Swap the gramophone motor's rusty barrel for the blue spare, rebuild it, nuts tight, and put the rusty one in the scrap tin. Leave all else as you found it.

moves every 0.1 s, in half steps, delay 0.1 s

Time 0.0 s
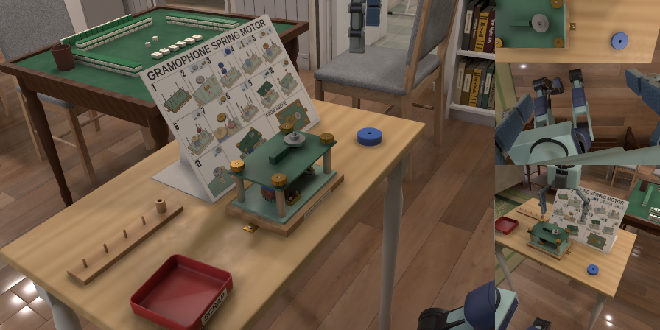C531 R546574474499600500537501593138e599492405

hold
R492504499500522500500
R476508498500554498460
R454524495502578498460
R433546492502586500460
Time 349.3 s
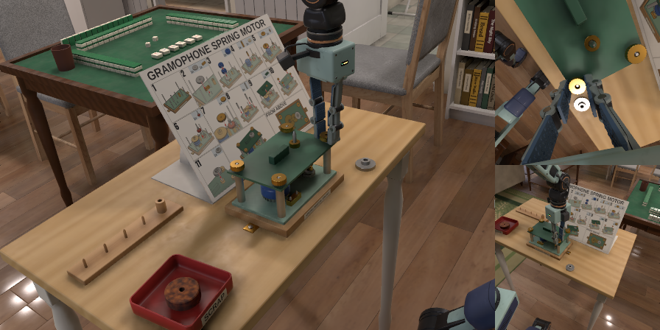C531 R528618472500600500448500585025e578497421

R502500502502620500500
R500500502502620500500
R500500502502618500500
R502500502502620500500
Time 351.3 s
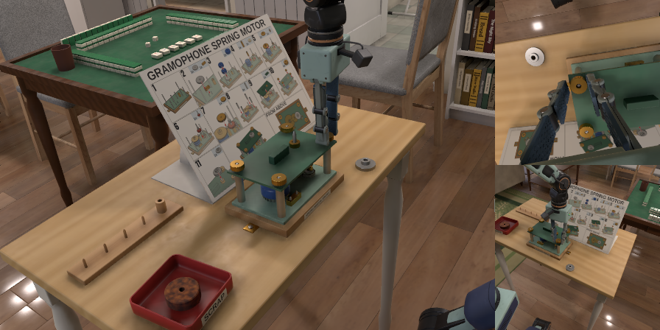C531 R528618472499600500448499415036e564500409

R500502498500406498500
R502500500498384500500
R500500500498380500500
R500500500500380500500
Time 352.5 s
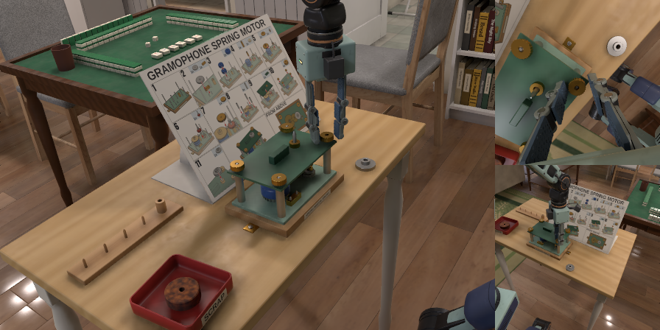C531 R528618472500600500594500535037e574497417

R500502498498380498500
R500500500500380498500
R500500500500380500500
R500500500498382500500
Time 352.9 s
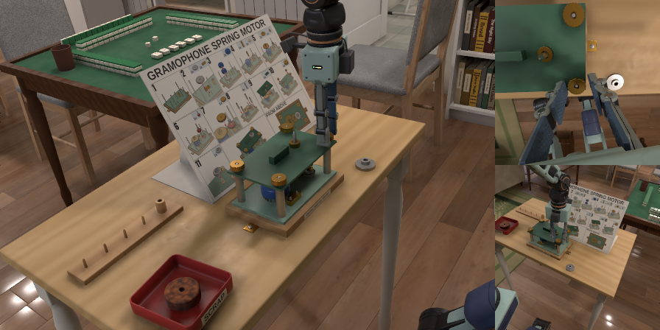C531 R528618472500600500530500595037e576497419

R500500500498382500500
R500500500500380500500
R500500500500380500500
R500500500500380498500
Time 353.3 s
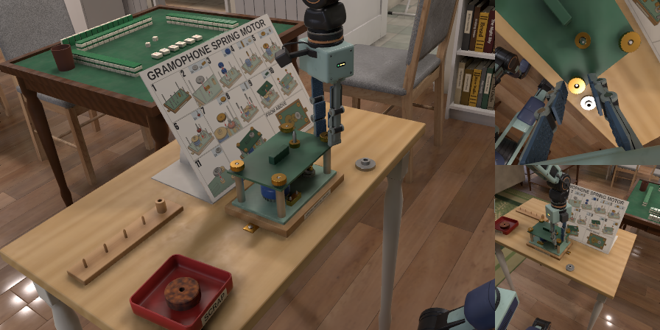C531 R528618472500600500444500583037e578497422

R500500500500382498500
R500500498498380500500
R500500500498388500481
R500500500500428500500
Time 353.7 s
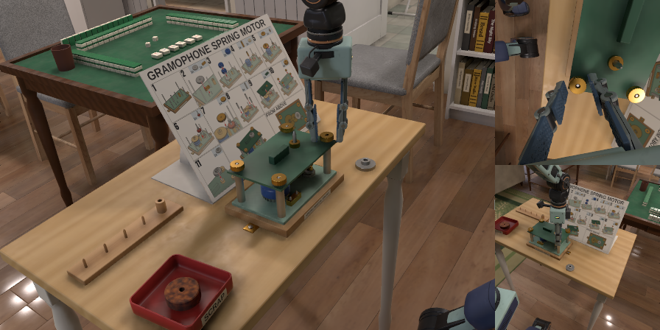C531 R528618472500600500400500509037e581497424

R498500500500480500500
R500500500500544500500
R502500500500596500500
R502500500502616500500
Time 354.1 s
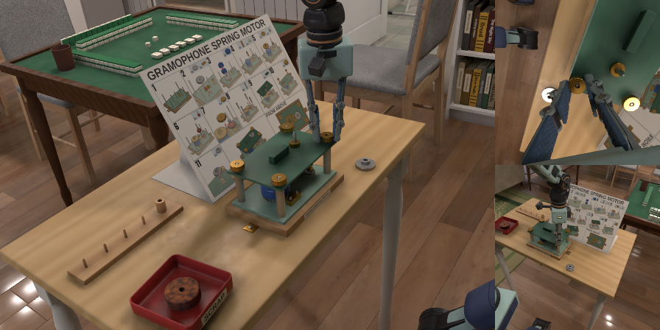C531 R528618472500600500401500512025e581497424

R500500500502620500492
R500500500500620500500
R500500502500618502500
R500500502502620500500
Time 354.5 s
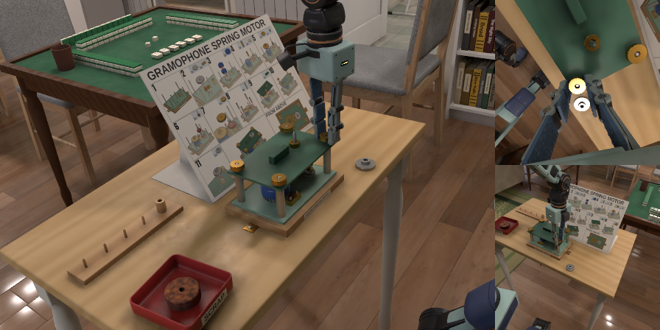C531 R528618472500600500448500585025e579497422

R500500502502620500500
R500500502502620500500
R500500502502620500500
R500500502502620500500
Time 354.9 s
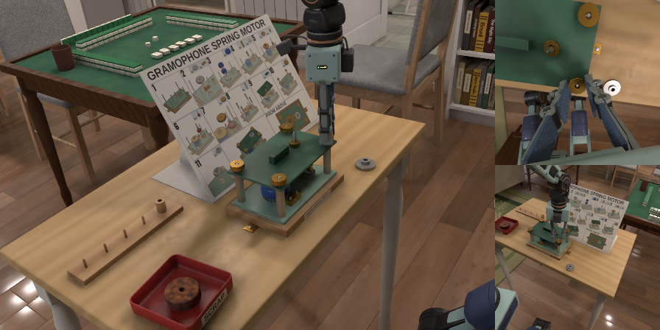C531 R528618471500600499534501594025e576497420

R500500504504622500500
R500500504504620500500
R500500504504618500500
R500500504502620500500
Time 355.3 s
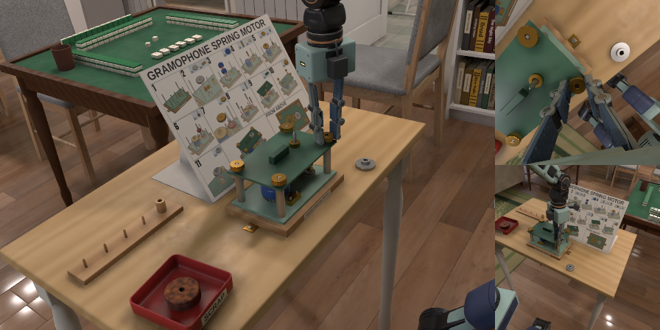C531 R528618471500600499595500531025e574497418

R502500504502620500500
R502500504502618500500
R502500504502620500500
R502500504502620498500
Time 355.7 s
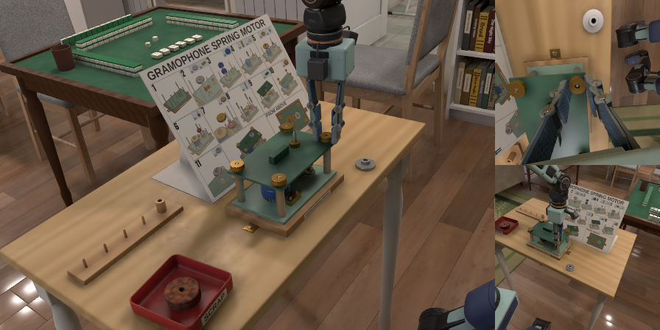C531 R527618471499600499584500446025e572498415

R504498504504620498500
R504498504504620500500
R504498504502620500500
R504498504502622500500e474508478
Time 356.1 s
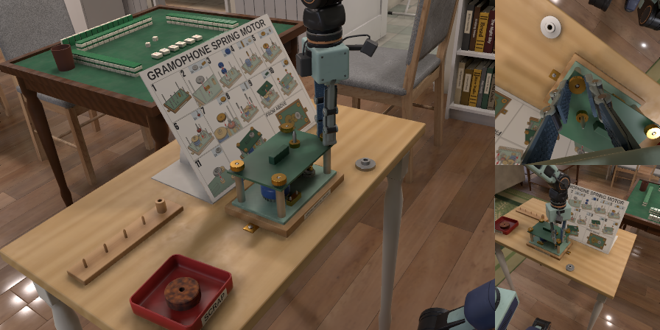C531 R527618471499600500510500401025e568498412

R504498504502614500512
R504498504502570498500
R504498504502526498500
hold
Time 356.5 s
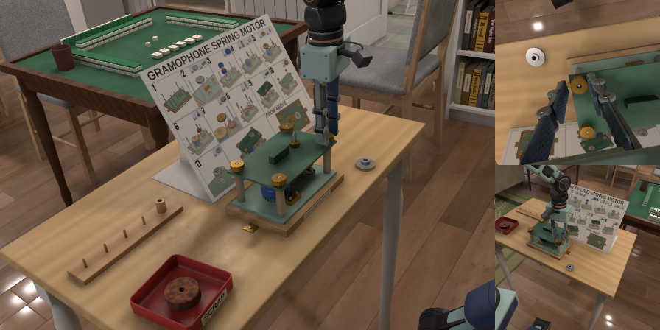C531 R528618472500600500447500415037e564500408

hold
hold
R500500498500500500500
hold
R500500500
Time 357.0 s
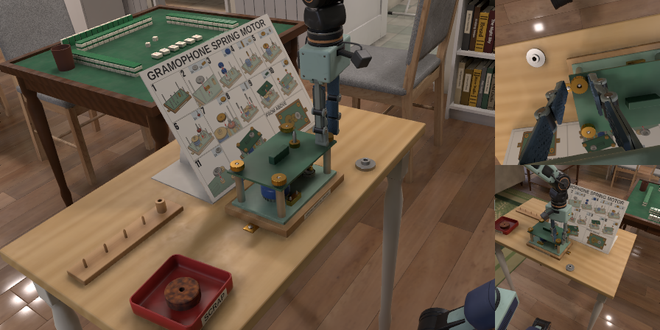C531 R528618472500600500446500416037e564500408

hold
hold
R500500500500450500500
R500500500498400500500
R500500500498380498500
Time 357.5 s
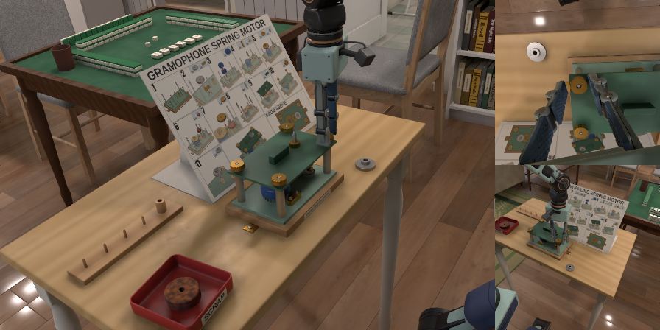C531 R528618472500600500469500405037e565499409

R500500500500380498500
R500500500500380500500
R500500500498380500500
R500502500498380500500
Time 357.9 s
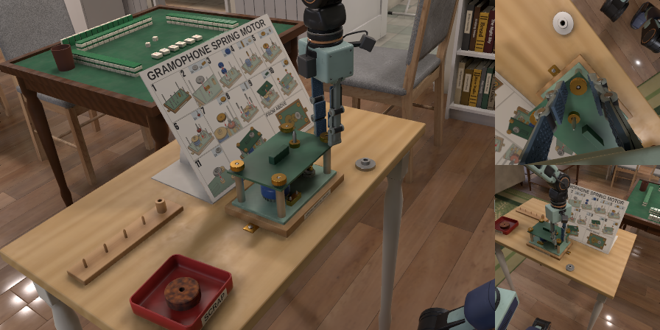C531 R528618472500600501555500416037e569498412

R498502500498380500500
R500500500498380500500
R500498500500378498500
R500500498500380498500
